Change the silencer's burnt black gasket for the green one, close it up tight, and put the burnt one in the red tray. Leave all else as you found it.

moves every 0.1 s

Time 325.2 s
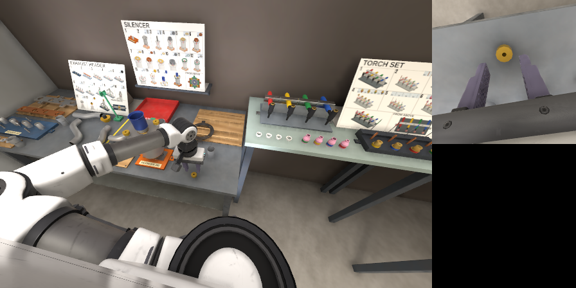C549 R482641335500600499401500512040e425561269 E511549

R500508500
hold
hold
R500502500
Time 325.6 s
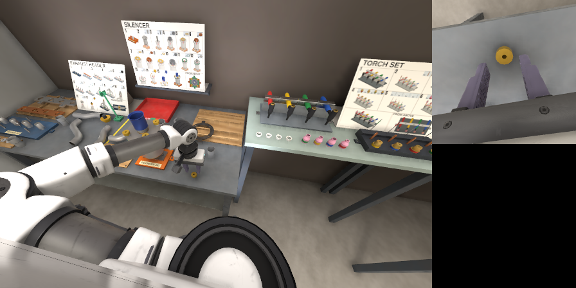C549 R482643335500600500401500512040e425562269 E511549

R500511500
R500520500
R500521501
R500517501
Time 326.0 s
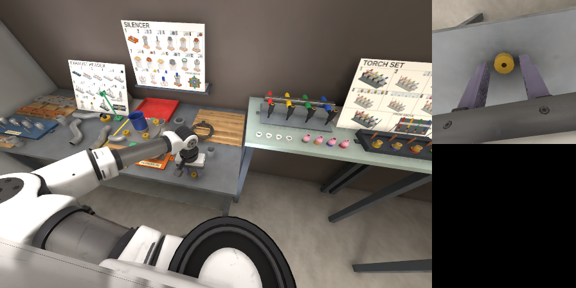C549 R482650335500600500401500512040e425565271 E511549

R500510500
hold
hold
R500499500500499500460
hold
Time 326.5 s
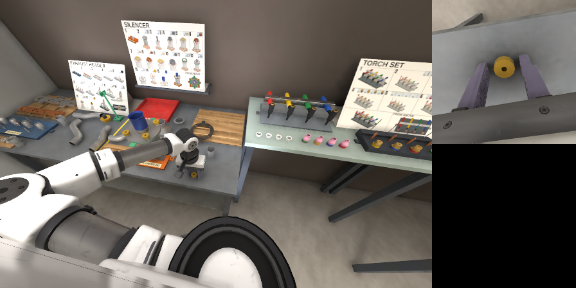C549 R482652335500600500401500511040e425567271 E511549

hold
hold
hold
hold
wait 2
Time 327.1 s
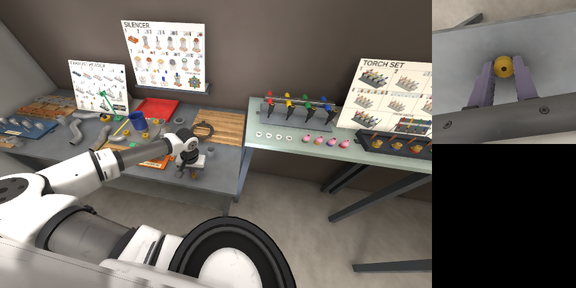C549 R482652335500600500401500511024e425567271 E511549

R500487500
R500472500
R499457500
R499449500500500500500
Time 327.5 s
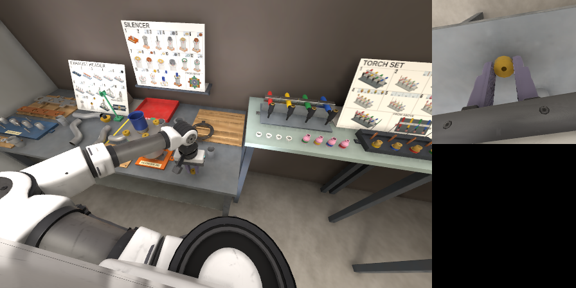C549 R482642335500600500401500511024e425561269 E511549

R498446502500497500500
R495446504500493500500
R490447507500486500500e505480491
R486449510500479500500e501493494
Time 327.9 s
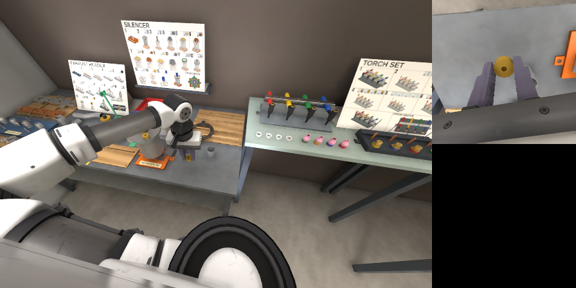C549 R480618337500600500400500500024e427550264 E511549

R480453514500470500500e502494498
R474457518500462500500e502496502
R468463522500453500500e504492504
R463469525500447501500e504494507
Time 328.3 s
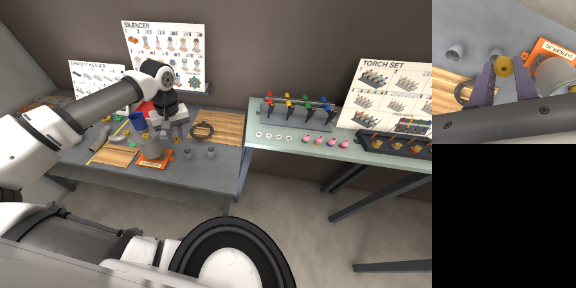C549 R470600344500600500414501449024e428548264 E511549

R461473526500444501500e505493510
R461475527500444501500e506492512
R461476526500443501500e506495515
R461476527501443501500e506497518
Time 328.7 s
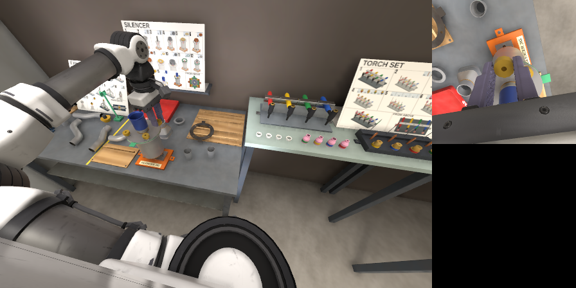C549 R455590354500600500469500405024e430545269 E511549

R461476527501443501500e507499522
R461476527500443501500e511494524
R461478526500443501500e513493527
R462482526501444501500e514494527
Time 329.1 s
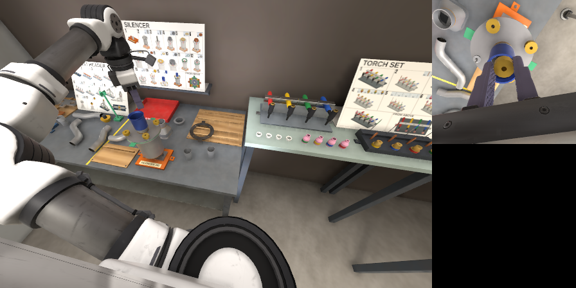C549 R439579365500600500551499414024e435543279 E511549

R467495523501450501500
R472509519500459501500
R479527514500470501500
R486540510500480501500
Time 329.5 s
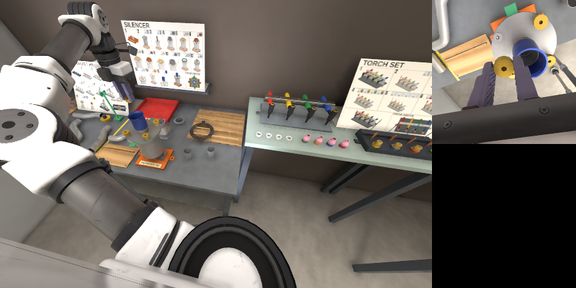C549 R425581374500600500595500469024e438545288 E511549

R493540505501489500500
R498530502501496500500
R499516500
R500506500500500500500
